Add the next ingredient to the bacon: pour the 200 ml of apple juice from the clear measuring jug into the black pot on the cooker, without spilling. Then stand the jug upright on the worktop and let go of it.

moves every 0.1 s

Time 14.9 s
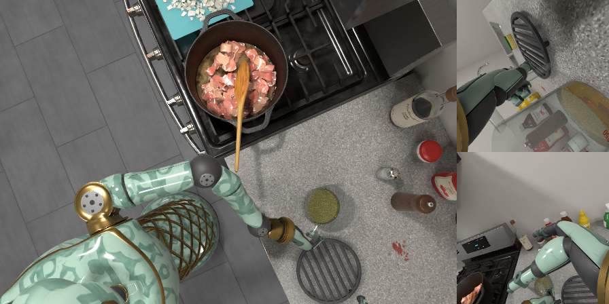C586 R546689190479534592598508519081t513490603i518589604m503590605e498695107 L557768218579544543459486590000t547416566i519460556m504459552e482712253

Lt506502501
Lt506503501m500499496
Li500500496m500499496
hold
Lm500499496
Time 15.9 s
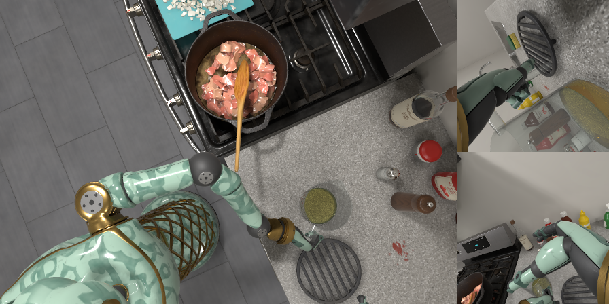C586 R547689190479534592598508519081t513490603i518589604m503590605e498696107 L556763218578545543459486590000t554419566i519462553m504461549e482709254

L490478497i500499496
L489481497
L492488498i501499495m500497495
hold
hold
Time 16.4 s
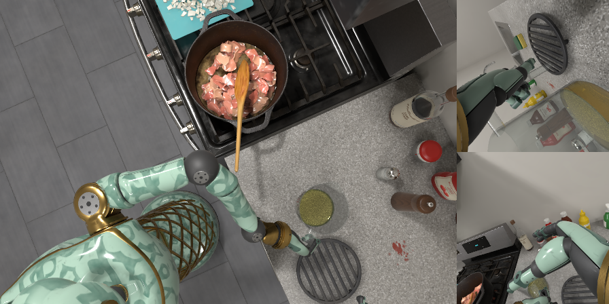C586 R546689190479534592598508519081t513490603i518589604m503590605e498696107 L553756217578545543459486590000t554419566i519462552m504462548e481701255

Li500499495
L498498502
L497493506502497500500m500497496
L497487513502492501500
L497479522501485501500e497484498
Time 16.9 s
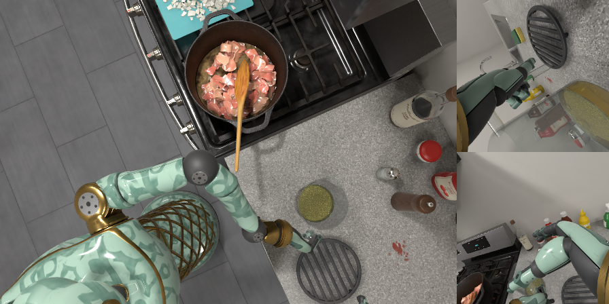C586 R547689190479534592598508519081t513490603i518589604m503590605e498696107 L553754220576545548454485587000t554419566i519462552m504462548e480698254

L497472530500480501500i500499495e495481500
L496468534498478502500
L495467536496478501500
L494467536494478500500
L493468537492479500500
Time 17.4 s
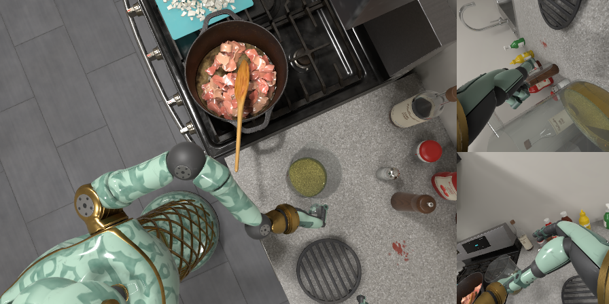C586 R546689190479534592598508519081t513490603i518589604m503590605e498696107 L551737239551551570423489563000t554419566i519463552m504462547e475686257

L492470536490480499500
L491471536488480498500e489493513
L490472536487481497500
L490473535487482496500
L489474535486483495500
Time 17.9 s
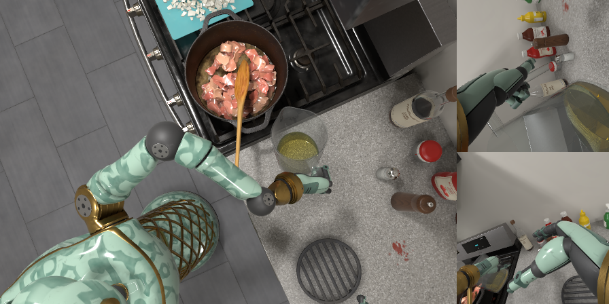C586 R546689190479534592598508519081t513490603i518589604m503590605e498696107 L546721260526568568405507529000t554419566i519463552m504462547e466679265

L487477535485484494500
L486479535485485493500
L485482535486486492500
L483485536486486491500
L481488536485487490500
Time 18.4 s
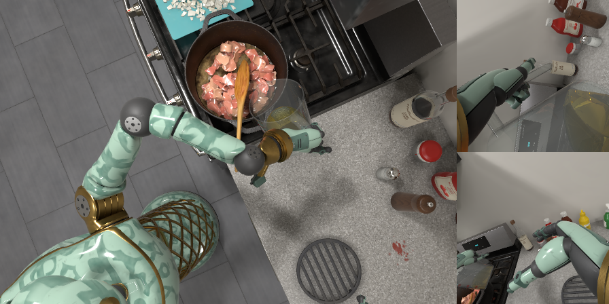C586 R546689190479534592598508519081t513490603i518589604m503590605e498696107 L538712280521583552404526497000t555419566i519463552m504462547e455678276

L479493535486488490500e479512522
L478497533488490490500e479514521
L479500528489492491500
L481501522490493491500
L484502517491495492500
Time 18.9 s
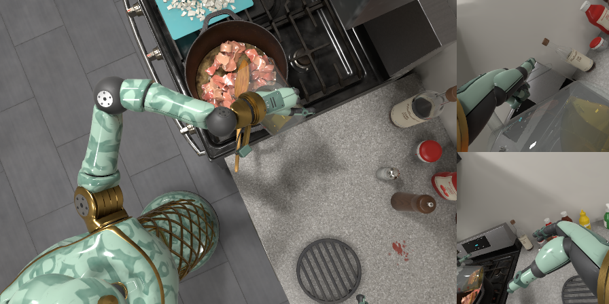C586 R546689191479534592598508519081t513490603i518589604m503590605e498696107 L528711295531588536413541474000t555420566i519463552m504462547e440685287

L486501514492496492500
L488500511492497492500
L488499509492498493500
L489497508492498493500
L490496507492499492500
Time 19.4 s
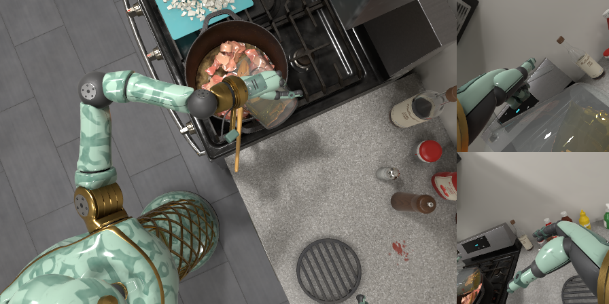C586 R546689191479534592598508519081t513490603i518589604m503590605e498696107 L523711301543587524421549464000t555420566i519463551m504462547e431691291

L490495507492500491500
L490495507493500492500
L489496507493499492500
L489496506492500492500
L490496506492500492500
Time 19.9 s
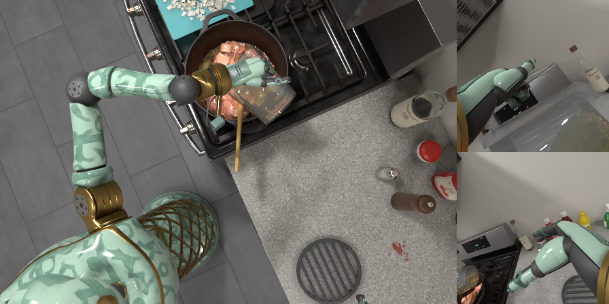C586 R546689191479534592598508519081t513490603i518589604m503590605e498696107 L518709305557581512430556456000t555420566i519464551m504462547e422697293

L489496507492500491500
L488496508491500491500
L488496508491500491500
L487495509491500490500
L486495509491500490500
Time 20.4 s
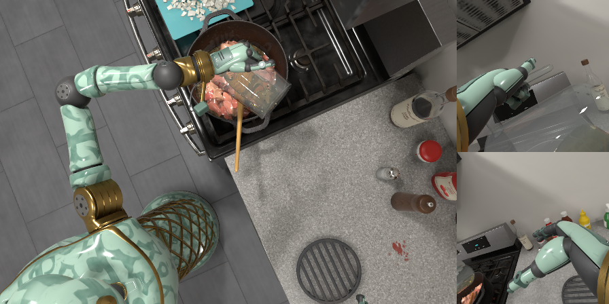C586 R546689191479534592598508519081t513490603i518589604m503590605e498696107 L512707310571570499441560446000t555420566i519464551m504462547e414703292

L488495507492500492500
L492496505494500494500
L496498502
hold
L499500498500499500500
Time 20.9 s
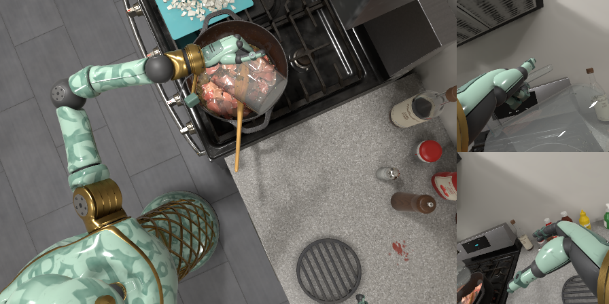C586 R546689191479534592598508519081t513490603i518589604m503590605e498696107 L510705312576564495445560442000t555420566i519464551m504462547e410706292

hold
hold
hold
hold
hold
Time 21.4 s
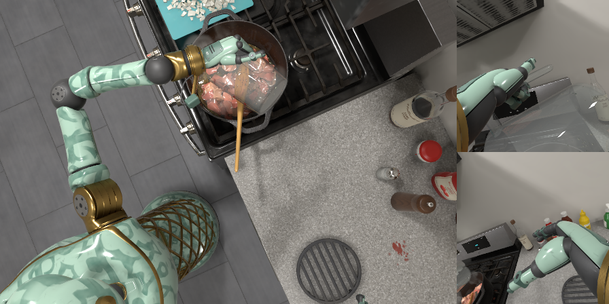C586 R546689191479534592598508519081t513490603i518589604m503590605e498696107 L510705312577564495446560442000t555420566i519464551m504462547e410706292

L500499497
hold
hold
hold
hold
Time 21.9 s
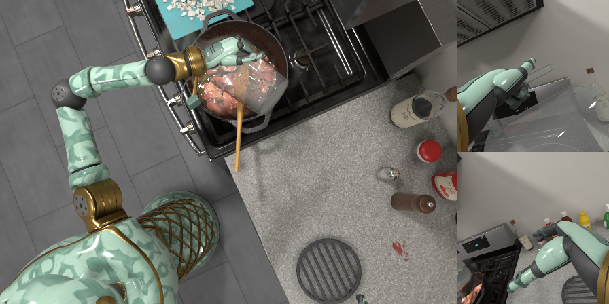C586 R546689191479534592598508519081t513490603i518589604m503590605e498696107 L510705311577564495446560442000t555420566i519464551m504462547e411706292

hold
hold
hold
hold
hold
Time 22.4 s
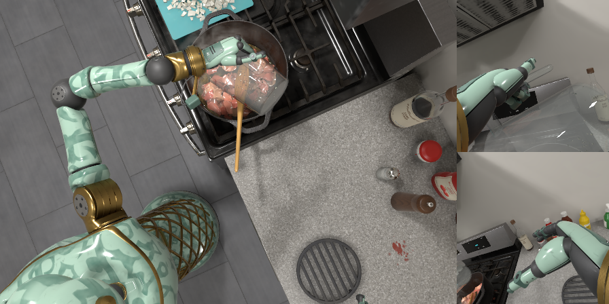C586 R546689191479534592598508519081t513490603i518589604m503590605e498696107 L510705311577564495446560442000t555420566i519464551m504462547e411706292

hold
hold
hold
hold
hold
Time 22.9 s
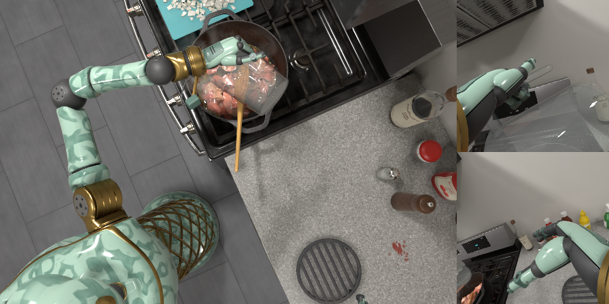C586 R546689191479534592598508519081t513490603i518589604m503590605e498696107 L510705311577564495446560442000t555420566i519464551m504462547e411706292

hold
hold
hold
hold
hold
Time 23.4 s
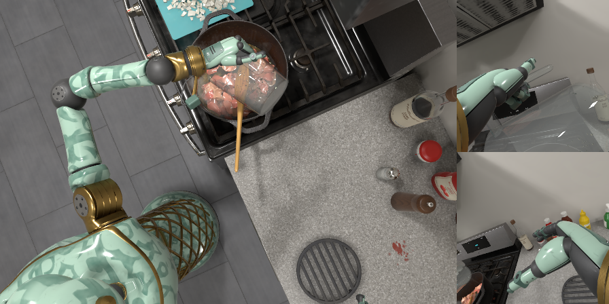C586 R546689191479534592598508519081t513490603i518589604m503590605e498696107 L510705311577564495446560442000t555420566i519464551m504462547e411706292

hold
hold
hold
hold
L503499493503502502500
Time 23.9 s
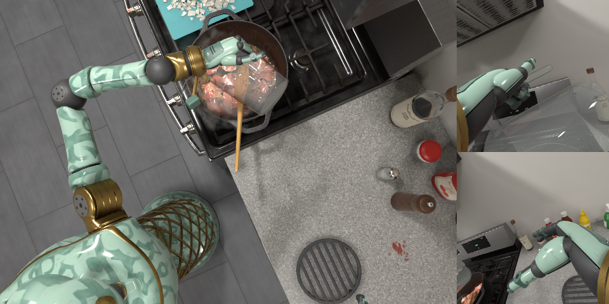C586 R546689191479534592598508519081t513490603i518589604m503590605e498696107 L510705311576565495445561442000t555420566i519464551m504462547e411706292

L509499487508504506500
L516499479512506510500
L521499472515507512500
L523499467517508513500
L523499463518509514500
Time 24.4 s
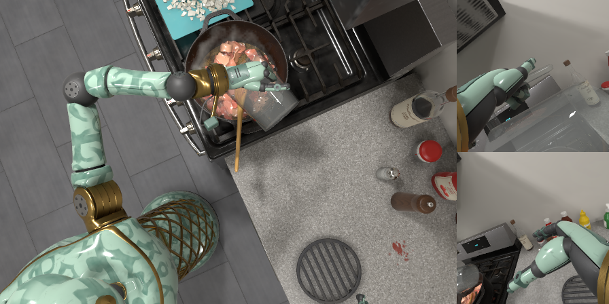C586 R546689191479534592598508519081t513490603i518589604m503590605e498696107 L521706298561579506426559467000t555420566i519464551m504462547e421697293

L522501461519509514500e535477494
L521503460519509514500e537478491
L520506459518509513500
L519508459519509512500
L517512460520510511500
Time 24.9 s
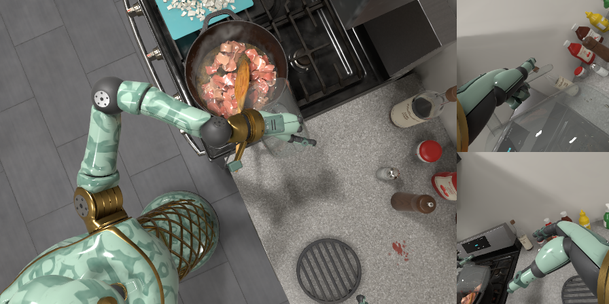C586 R546689190479534592598508519081t513490603i518589604m503590605e498696107 L533710277542586529410543500000t555420566i519464551m504462547e440684287

L516516460519510510500
L514520460519510509500
L511524461520511509500
L510527461520511508500e535501474
L509530462520512507500
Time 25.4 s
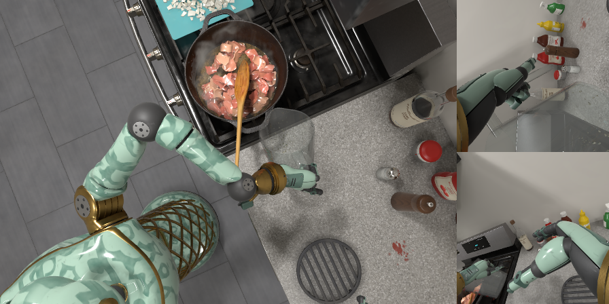C586 R546689190479534592598508519081t513490603i518589604m503590605e498696107 L541723256535577553407521531000t555420566i519464551m504462547e458679274

L507534462520513506500
L506536462520513505500
L505540462519513504500
L503544463519514503500e530525467
L501547465518515502500e526531469
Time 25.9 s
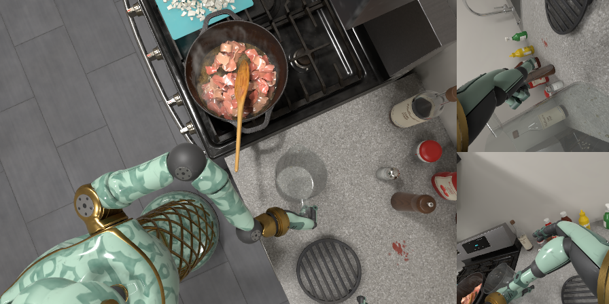C586 R546689190479534592598508519081t513490603i518589604m503590605e498696107 L546744235546556569418496557000t555420566i519464551m504462547e475686256

L499548468515515501500e521533471
L497543477511512500500e515532478
L496537486507509499500
L496529494503506500500
L496522499501504500500
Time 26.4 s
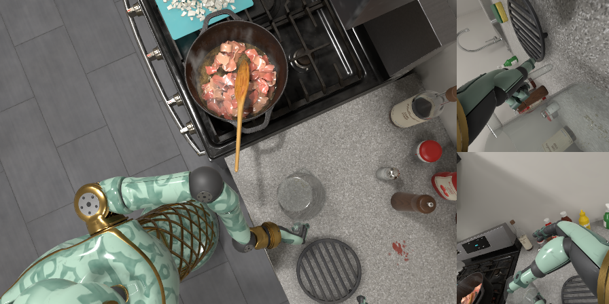C586 R546689190479534592598508519081t513490603i518589604m503590605e498696107 L546765225558545568429486569000t555420566i519464551m504462547e483701246

L496515501500503500500
L497509501
L498504501
hold
hold
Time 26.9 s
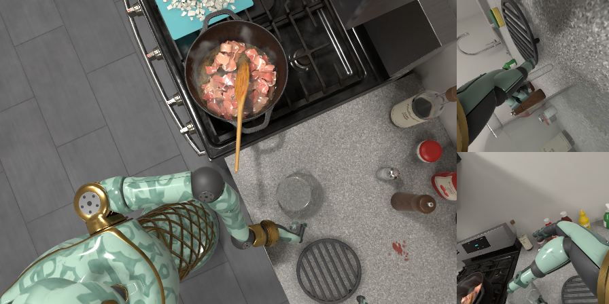C586 R546689190479534592598508519081t513490603i518589604m503590605e498696107 L546769225559545567431486571000t555420566i519464551m504462547e483705246

hold
hold
hold
L497499502
L497499503
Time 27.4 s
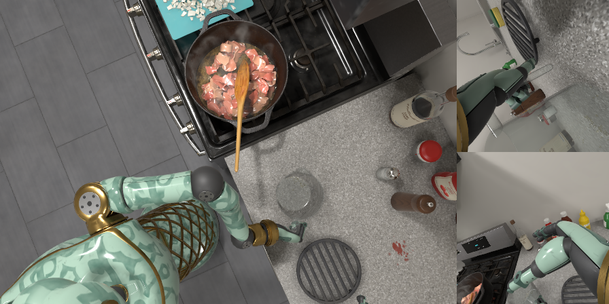C586 R546689190479534592598508519081t513490603i518589604m503590605e498696107 L546769226559545567431486571000t555420566i519464551m504462547e483705246

L498499503
hold
hold
Li501498495m500497495
L498500500t499500501i500498498m500498498
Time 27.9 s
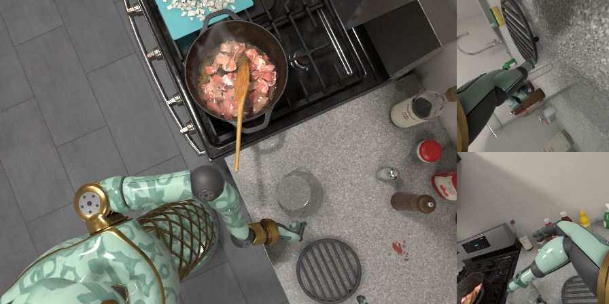C586 R546689190479534592598508519081t513490603i518589604m503590605e498696107 L546769226559545567431486571000t555420566i519464551m504462547e483705247

Li500497510m500499513
Li500490521m500490529
Li500487521m500487529
Li501488515m500489517
L498500501m500492508
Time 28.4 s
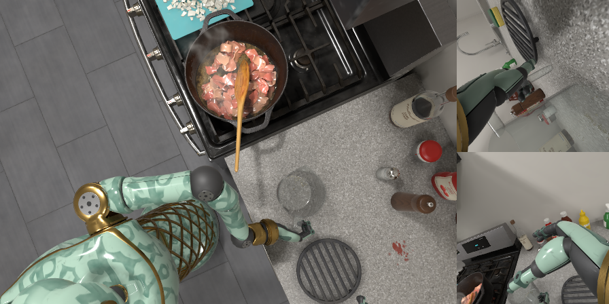C586 R546689190479534592598508519081t513490603i518589604m503590605e498696107 L546769226559545567431486571000t554420567i519451575m504452577e483705247

Li500497502
hold
L498500496i500495505m500494506
L497501489i500498503m500497503
L495499481i500491508m500489508e502509490
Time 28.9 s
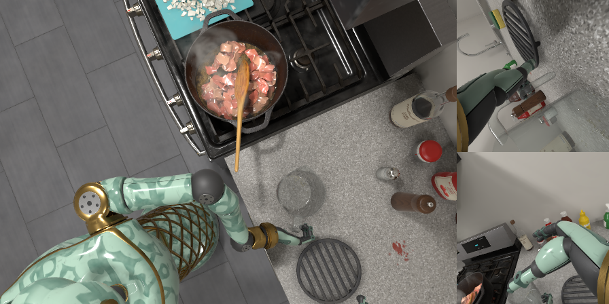C586 R546689190479534592598508519081t513490603i518589604m503590605e498696107 L545769223559545567431486571000t554420567i519447580m504445584e483705245

L492495473499501501500i500495504m500495504e502511491
L487487473496502503500i500487507m500487507
L482476480493502504500m500489506
L478472487493502505500
L477474492494502506500
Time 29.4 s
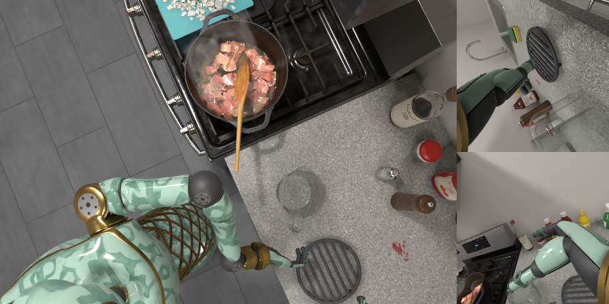C586 R546689190479534592598508519081t513490603i518589604m503590605e498695107 L537759210558555560434488574000t554420567i519433588m504430593e483700245

L480479495496501505500
L485486498497500503500
L491493499e499498504
L496497500
L499499501500500500500
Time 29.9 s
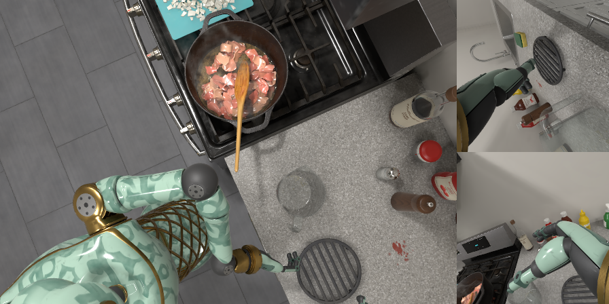C586 R546689190479534592598508519081t513490603i518589604m503590605e498695107 L532754209556560557435488575000t554420567i519433588m504429594e481694247

L499500501
hold
hold
hold
hold
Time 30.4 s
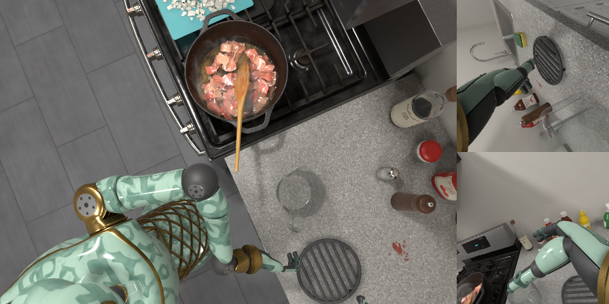C586 R546689190479534592598508519081t513490603i518589604m503590605e498695107 L532754209556560557435488575000t554420567i519433588m504429594e481694248

hold
hold
hold
hold
hold
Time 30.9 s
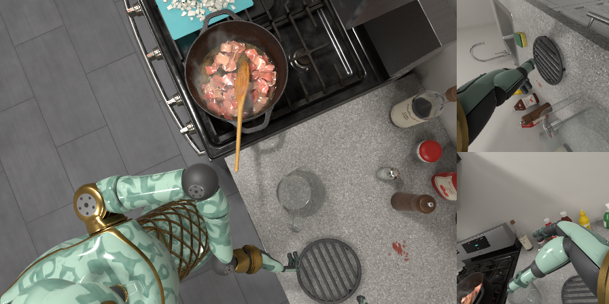C586 R546689190479534592598508519081t513490603i518589604m503590605e498695107 L532754209556560557435488575000t554420567i519433588m504429594e481694247

hold
hold
hold
hold
hold
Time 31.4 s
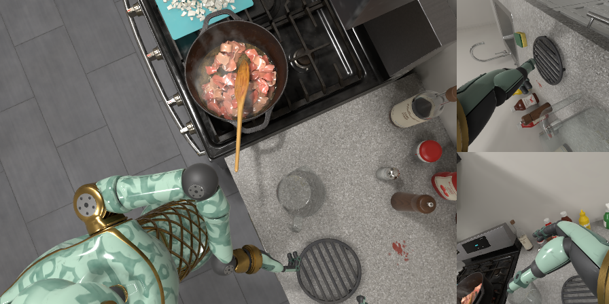C586 R546689190479534592598508519081t513490603i518589604m503590605e498695107 L532754209556560557435488575000t554420567i519433588m504429594e481694247

done
